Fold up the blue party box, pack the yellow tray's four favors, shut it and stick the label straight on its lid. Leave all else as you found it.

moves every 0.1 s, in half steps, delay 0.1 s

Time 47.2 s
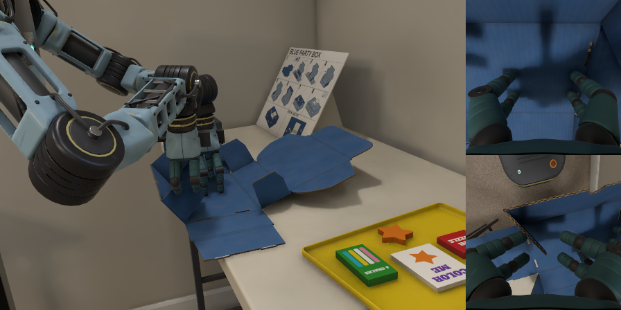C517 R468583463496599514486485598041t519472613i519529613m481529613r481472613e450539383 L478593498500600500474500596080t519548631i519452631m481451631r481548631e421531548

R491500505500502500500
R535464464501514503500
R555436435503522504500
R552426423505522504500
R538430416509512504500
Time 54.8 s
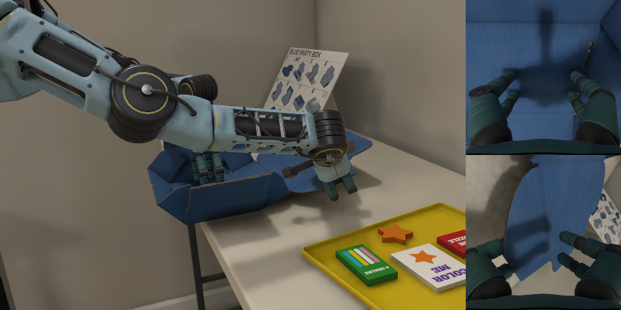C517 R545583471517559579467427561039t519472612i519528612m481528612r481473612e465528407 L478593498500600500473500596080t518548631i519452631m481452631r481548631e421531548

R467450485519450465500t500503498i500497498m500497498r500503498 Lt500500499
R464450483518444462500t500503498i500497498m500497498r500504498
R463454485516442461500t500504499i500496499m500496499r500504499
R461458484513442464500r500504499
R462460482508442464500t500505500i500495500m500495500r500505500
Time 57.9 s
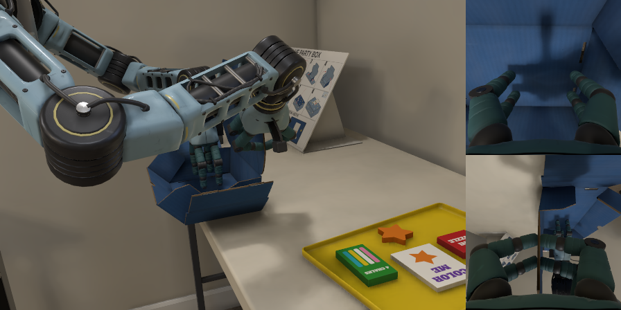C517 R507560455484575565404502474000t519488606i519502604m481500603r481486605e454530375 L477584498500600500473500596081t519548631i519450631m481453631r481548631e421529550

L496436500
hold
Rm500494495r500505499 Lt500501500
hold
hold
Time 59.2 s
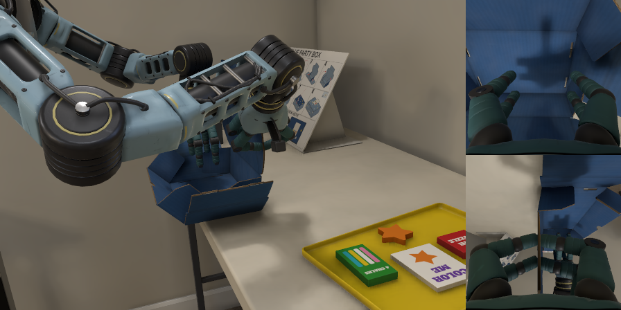C517 R507560456484575564404502474000t519488606i519502604m481500603r481486605e454530375 L477576498500600500473500596081t519548631i519451631m481452631r481548631e422527551

L478454518465460503500t500489488i500512488m500512487r500488487
L469438527452446504500t500484484i500517483m500517483r500482483
Rm500494493r500504500 L466438530449440505500t500491496i500507500m500506500r500494500
L452458530446438505500t500490497i500517495m500517495r500483495
L439482531446438505500t500497496i500504496m500503496r500497496
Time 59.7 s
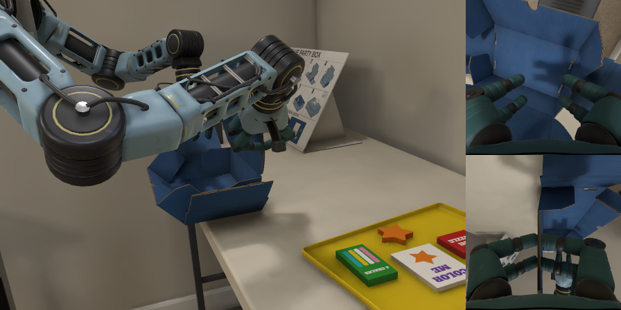C517 R507560456484575564404502474000t519488606i519502604m481500602r481486606e454530375 L469565503504594466438529573041t519530619i519472620m481472620r481528620e409529563

L429500533446440505500t500493495i500512493m500512493r500488493
L425506533446440505500t499501496i500496495m500497495r500503495
L423510532446440505500t499497497i500503497m500505496r500496496
L424516530448440506500t500490493i500513492m500514491r500486491e345444550
L439538522448442506500t500501499i500497499m500496499r500504499
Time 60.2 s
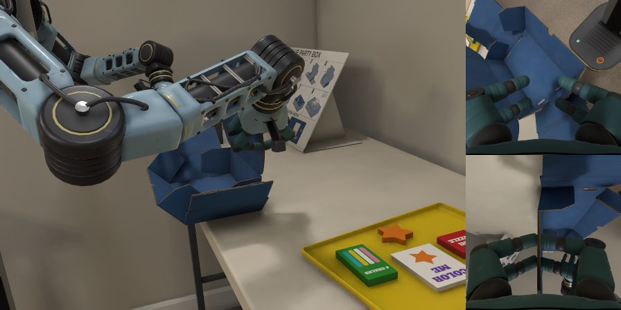C517 R507560456484575564404502474000t519488606i519502604m481500602r481486606e454530375 L456566508521578440415545529030t518524612i519478613m481479612r481521612e376527575

L459562516454446504500t500505501m500492501
L495570506468462502500i500490502
L527562499482478505500
L550542502483480516500
L561526511480472533500
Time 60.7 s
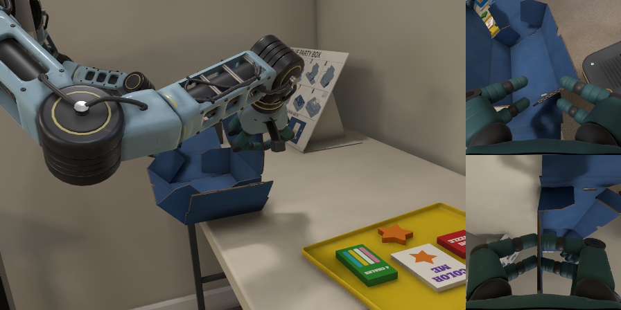C517 R507560456484575564404502474000t519488606i519502604m481500602r481486606e455530375 L456578509535564431410543494041t518529613i519472613m481472613r481528613e366528574

L564518519477470544500
L566520520479472550500
Rt500503499i500492492m500494492 L564526506484482548500
L557532492488492543500
L542530487492498531500
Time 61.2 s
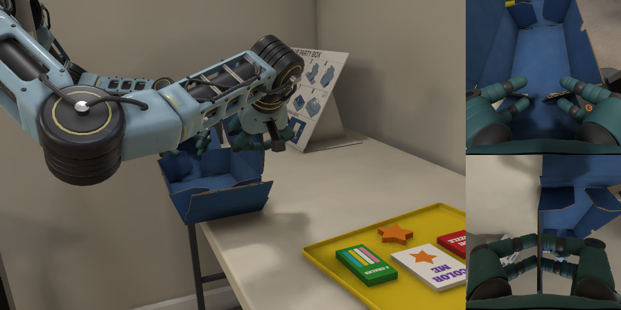C517 R507560456484575564404502474000t519488606i519501604m481500602r481486606e454530375 L470584511523564427404506474041t519529613i519471613m481471613r481529613e381536567

L526524488496500518500
hold
L502510496501500503500
L500510500i500497501
hold
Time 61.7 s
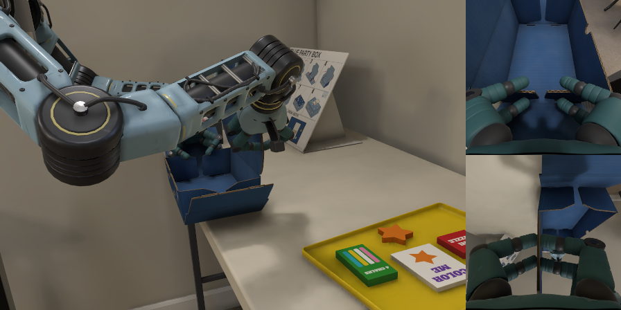C517 R506560455484575564404502474000t519488606i519501603m481500602r481486606e455530375 L472585510520564426403500474038t519529613i519474611m481472613r481528613e387538564

Li500496502
Li500495503
R500504500t500502500i500496497m500497497r500502500 Li500494503
R500502500t500501500i500500501m500500501r500499500
R500500500t500498500i500502500m500502500r500498500 Li500493504m500499501
R500498500t500496500i500504500m500504500r500496500 Lr500501501
R499498497t500490502i500516501m500516502r500491503 Li500492504
Rt500481508i500526507m500525508r500479511 Li500492503
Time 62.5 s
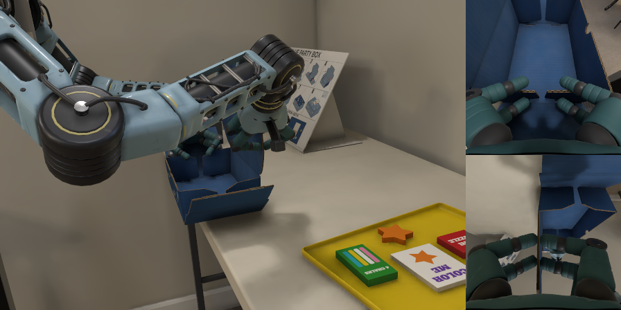C517 R506560455484575564404502474004t519484607i519505604m481503603r481482607e455530375 L472585510520564426403501474039t519529613i519473613m481471613r481529613e387538564

R503490484t500484509i500521507m500522508r500476512
R511474463t500495503i500513506m500514507r500484509 Li500493502m500500499
R518462444m500507504r500500499
R520456434r500507494
R513460435498510510500m500502501
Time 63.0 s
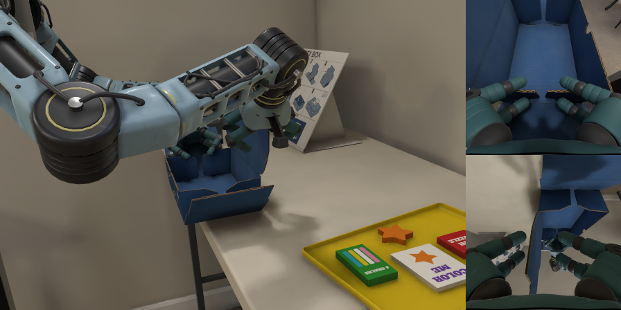C517 R509555447484575564403502474040t519471613i519528613m481527613r481467616e454527371 L472585510520564426403501474041t519529613i519471613m481472613r481529613e387538564

R502470441495530529500i500501500r500504497
R492480447491548547500 Li500494502
R486484451489558557500
R481494451488562558500 Lr500500499
R478510449488562558500
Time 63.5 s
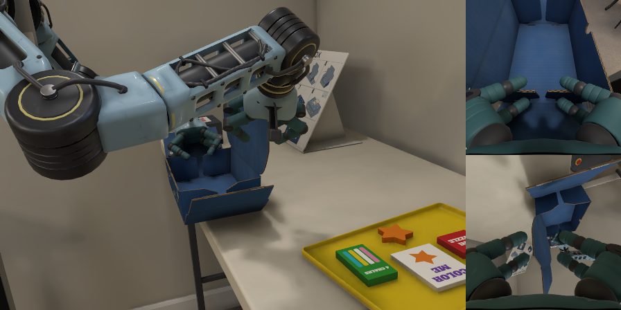C517 R508550436482574565403475502041t519472613i519528613m481528613r481471613e451523364 L472585510520564426403501474041t519529613i519471613m481472613r481529613e387538564

R477528447488562558500
R475538446488562558500e463484458 Lt500500499
R475542446487562560500e463480458
R473542445487562560500
R473544445488562558500 Lr500501500
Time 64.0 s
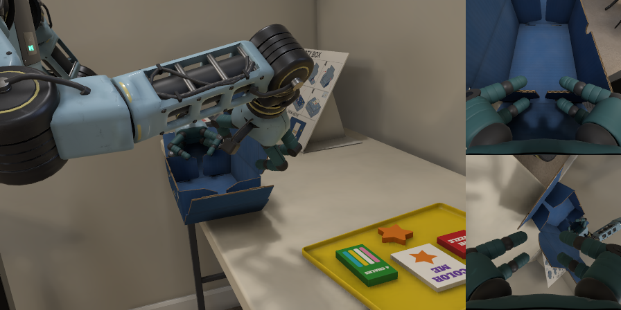C517 R503556425482572567434440546041t519472613i519528613m481528613r481471613e443520355 L472585510521564426403501474041t519528612i519471613m481472613r481528612e387538564

R473544445488562558500 Li500495502r500501501
R477558456494552550500 Lt500501501
R485584471506534538500
R492610489515518525500
R493622506518506513500 Lr500501501
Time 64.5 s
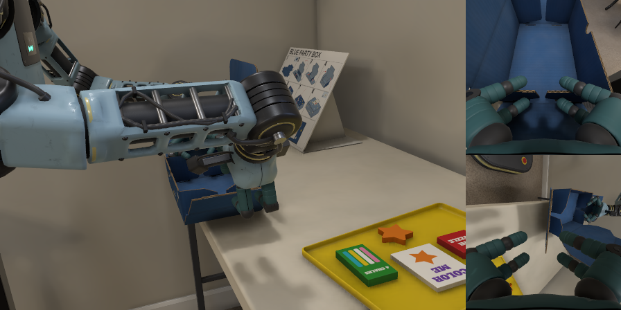C517 R498569415481567572480426564041t519472613i519528613m481528613r481471613e437522352 L472585510521564426403501474041t519529613i519471613m481472613r481528613e387538564

R494602513513502506500
R495564511506500501500
Li500495501
hold
hold
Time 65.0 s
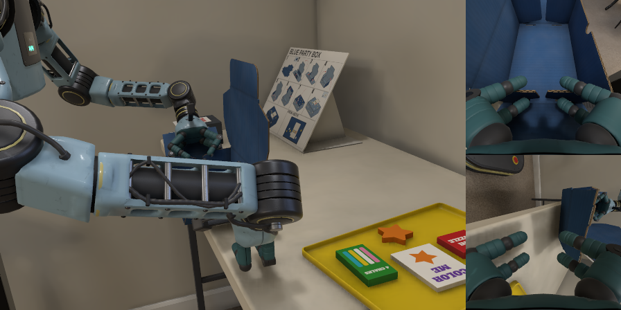C517 R498585416480560577485420558041t519472613i519528613m481528613r481471613e438529358 L472585510520564426403501474041t519529613i519471613m481472613r481529613e387538564

hold
R495494524502500501500 Lr500501500
R488488549504500502500
R482474567508500502500
R479458572510500502500
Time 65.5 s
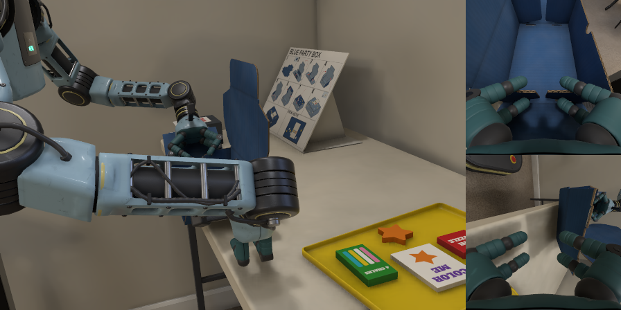C517 R496584423479559578485419557041t519472613i519528613m481528613r481471613e437530359 L472585510520564426403501474041t519529613i519471613m481472613r481529613e387538564

R479446572502500501500
R481442573492500498500e506482487
R480444575483500494500
R480450579480500495500 Li500494502
R477462585478500494500
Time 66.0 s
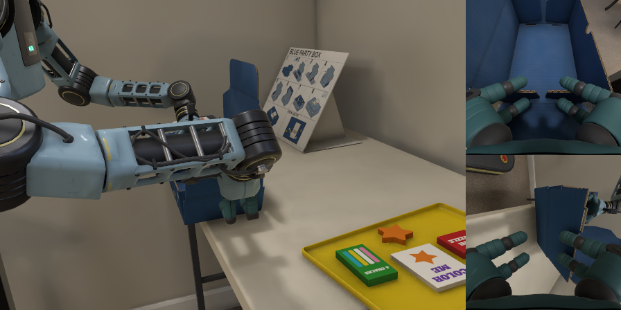C517 R492573438480564574484423562041t519472613i519528613m481528613r481471613e438528357 L472585510520564426403501474041t519529613i519471613m481472613r481529613e387538564

R477474586478500494500
R477490586475500492500
R477504582469500492500
R481516573455500487500
R484524561439500484500m500501500
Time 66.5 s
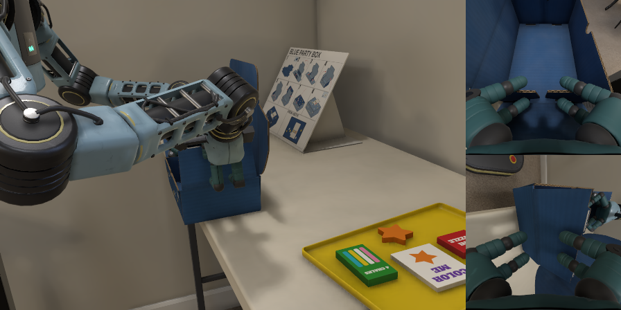C517 R487571455484580558480439577040t519472613i519528612m481528613r481471613e446530365 L472585510520564426403501474041t519529613i519471613m481472613r481529613e387538564

R489528541427500481500
R495530524424500479500i500501501
R498532508426500478500m500502501
R499536502433500482500
R501548498455500487500i500501501
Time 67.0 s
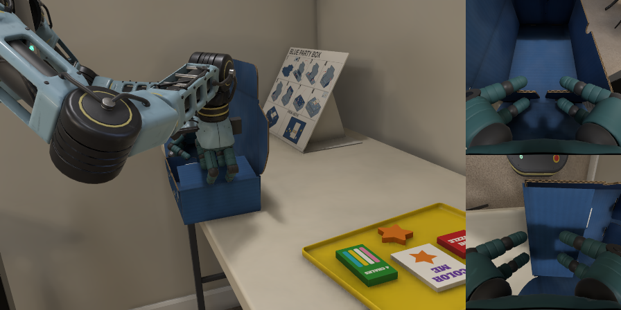C517 R486578460497599511474489596041t519472613i519528613m481528613r481471613e458531384 L472585510520564426403501474041t519529613i519471613m481472613r481529613e387538564

R501560498477500493500
R500568496
R500568496 L498508499
R500550496498500499500
hold
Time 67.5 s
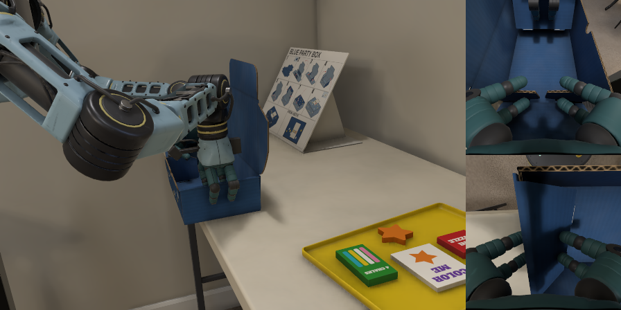C517 R486591459500600501474499597041t519472613i519529613m481529613r481471613e458534388 L472585510520564426403501474041t519529613i519471613m481472612r481529613e387538564

hold
Li500494503
hold
hold
R501508498t500503497r500503497 Li500495502
R500514496m500501500
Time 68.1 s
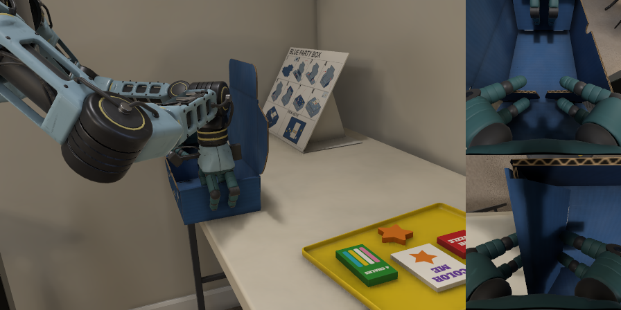C517 R486592459500600500474500597041t519472612i519529613m481529613r481471613e457534388 L472585510520564426403501474042t519529613i519470614m481472612r481529613e387538564

R501516494m500499500 Li500496501
R502514492t500504499m500499500r500503498
R502512492t500504499m500499500r500504499
R502510492t500504499m500501500r500504499 Lm500499501
R502506492t500505500m500501500r500504499 Li500496501
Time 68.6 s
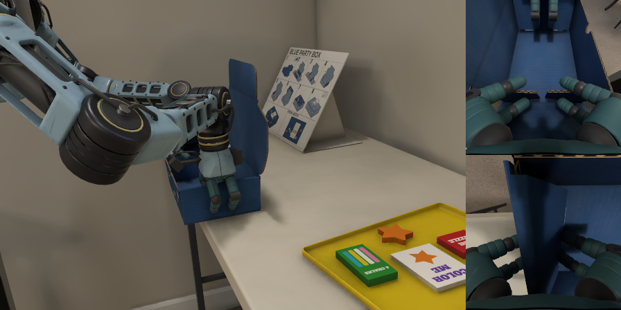C517 R487595458500600500474500597035t519478609i519529613m481529613r481476610e457534388 L472585510520564426403500474042t519529613i519470614m481472612r481529613e387538564

R502504492t500505500m500500501r500505500
R502502492t500505500m500500501r500505500 Li500497501
R501502494t500505500m500499500r500505500 Li500497500
R501502494t500505500m500499500r500505500
R503502495t500505500r500505500 Li500497500
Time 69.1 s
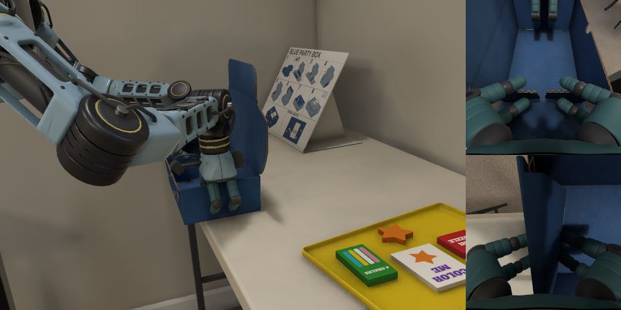C517 R487595456500600500474500597028t519485609i519529614m481529613r481483609e456534386 L472585510520564426403500474042t519529613i519471613m481472613r481529613e387538564

R503502495t500499500r500505500
R501502494r500505500
R501502494r500505500 Lm500498501
R501504494t500502499i500497499m500497499r500502498
R501506494t500507496i500488495m500488495r500507494
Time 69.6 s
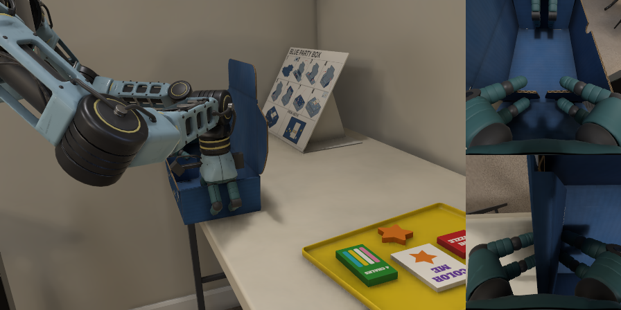C517 R487595456500600500474500597029t519485609i519530614m481530614r481489610e456534386 L472585510520564426403500474041t519529613i519471613m481472613r481529613e387538564

R502508492t500510493i500481491m500481491r500512489
Rt500509494i500479490m500479490r500514489
Ri500482491m500482491r500513490
Rt500505497i500487494m500487494r500510492
Rt500505499i500491492m500491492r500511494
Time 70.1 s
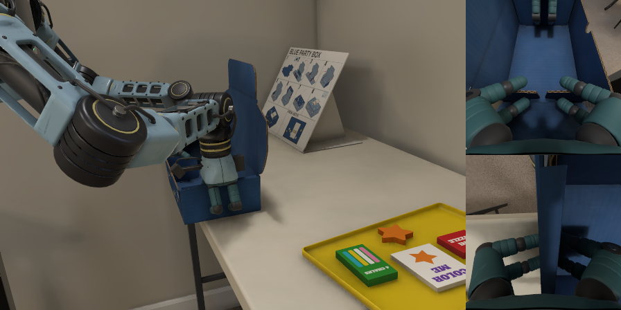C517 R487597454500600500475500597005t519495604i519516608m481516608r481496604e456534385 L473585510520565426403500474041t519529613i519471613m481472613r481529613e387538564

R499498502t500507499i500493493m500493493r500512495 Lm500498501
Lr500501500
R499498502494500499500t500504500i500495496m500495496r500509497 Li500496501r500500499
R500498500484500497500i500496496m500495496r500506498 Lr500499500
R502500501478500494500t500501500i500496497m500496497r500505498 Lr500500501
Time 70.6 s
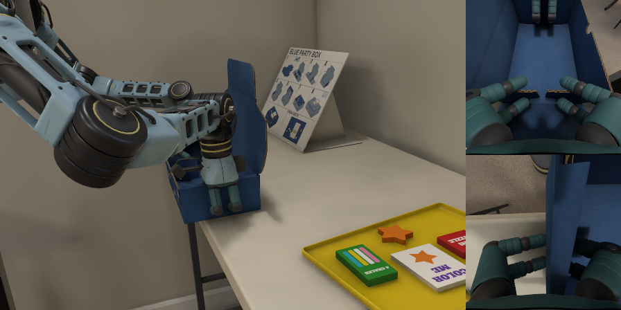C517 R488596454501600495475505597005t519498605i519519608m481519608r481499606e456534386 L473585510520564426403500474041t519529613i519471613m481471613r481528613e387538564

R500502500477498493500i500497497m500496497r500504498 Lr500501500
R500506500480498495500i500497498m500497498
R499512502i500498498r500503498 Lm500498500
R499518502i500498499m500498499
R499522502
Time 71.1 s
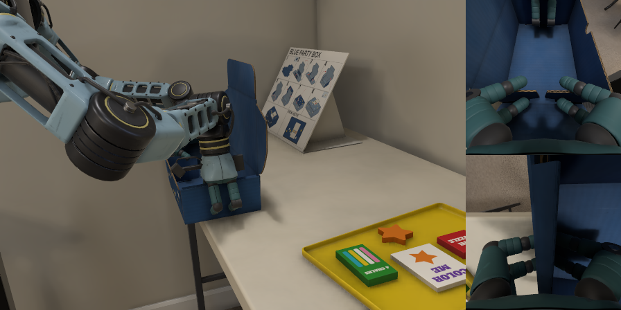C517 R488597453504599486475515596006t519498606i519519607m481519607r481498606e458534391 L472585510520565426403500474041t519529613i519471613m481471613r481528612e387538564

R499522502i500499500m500499500 Lr500501501
Rt500501499
R497514501i500500501 Lm500499500
Rt500500501i500498499m500498499r500503499
hold
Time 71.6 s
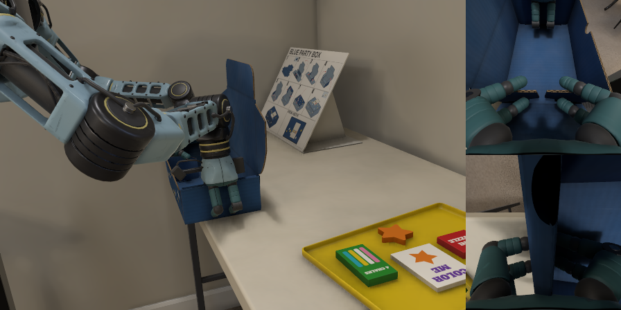C517 R488598454504599486475514596006t519497607i519519607m481519607r481498606e458535391 L472586510520565426403500474041t519528613i519471613m481471613r481528613e388538564

hold
R500510500494500499500t500502498i500494497m500494497r500506497 L498502499
R501506498490500498500t500504496i500492495m500492495r500508494 L497492505
R503506499490500498500t500504497 L491462524500504496500r500502501
L482432547503510488500
L474418563508526473500i500499500m500499500r500501500
L469422569514542458500i500501500m500500499r500499500
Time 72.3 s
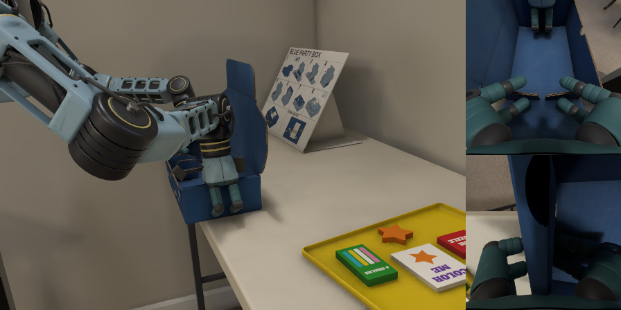C517 R489598454505598483475518595005t519498606i519519607m481519607r481498606e458535392 L471579515520565426403504477042t519529613i519470614m481471613r481530614e384534569

L471430570517552446500i500501499m500501500r500499499
L474440569519558442500
L477452567519558441500
L480462566519558441500
L482470565519558441500m500499500
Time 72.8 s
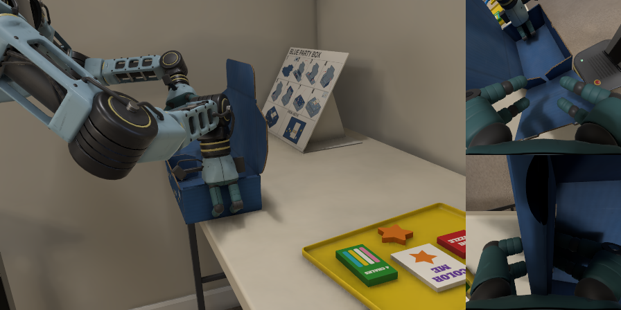C517 R489598454505598483475518595005t519498606i519519607m481519607r481498606e458535392 L465565530518567428411542517041t519529613i519471613m481472613r481529613e379526576

L485474564520558443500
L489480561520558443500
L489490559521558441500
L490500557521558441500
L492512554516554443500
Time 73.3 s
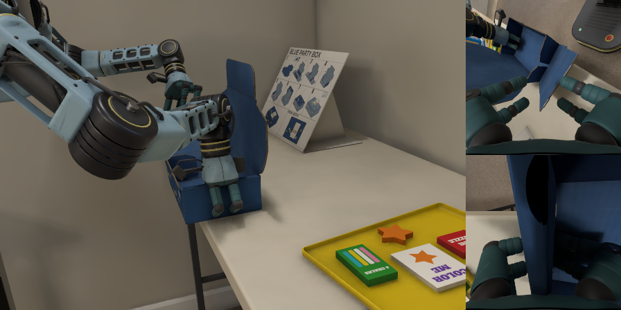C517 R489598454505598483475518595005t519498606i519519607m481519607r481498606e458535392 L462561544517570430452568556041t519529613i519471613m481471613r481529613e376523578

L495548538497538454500
Rt500503498 L498586519478522467500
L500614500469508481500
Rm500492495 L502616487475502488500
L501584485485500495500
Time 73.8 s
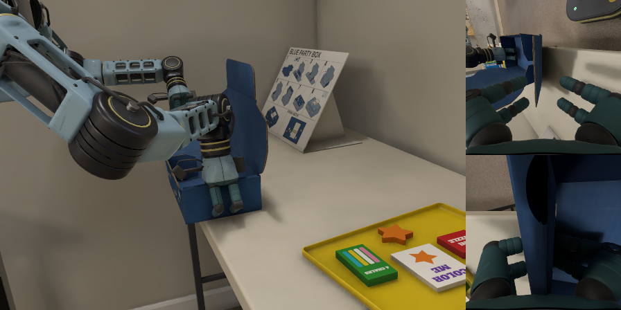C517 R489598454505598483475518595005t519498606i519519607m481519607r481498606e458535392 L462575550520558421485582556041t519529613i519471613m481471613r481529613e379531572

hold
hold
hold
hold
hold
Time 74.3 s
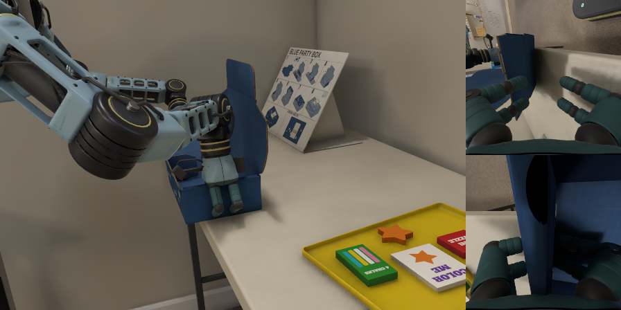C517 R489598454505598483475518595005t519498606i519519607m481519607r481498606e458535392 L462583549521554418486584552041t519529613i519471613m481471613r481529613e380534570

hold
hold
L501498498
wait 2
L502502490506498501500
L503500479510498502500
L508484460e488492507
Rr500508494 L513464444502498501500
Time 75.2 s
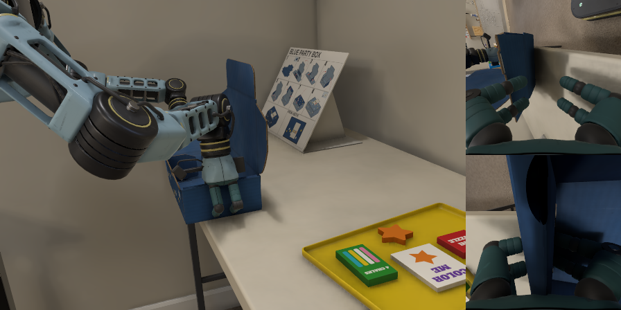C517 R489598454505598483475518595005t519498606i519519607m481519607r481498606e458535392 L463583547521557420485582555041t519529613i519471613m481471613r481529613e379533570

L518450433506498501500
L518444429512500503500
L519446423518500504500
L521452419520500505500
L522464417520500505500
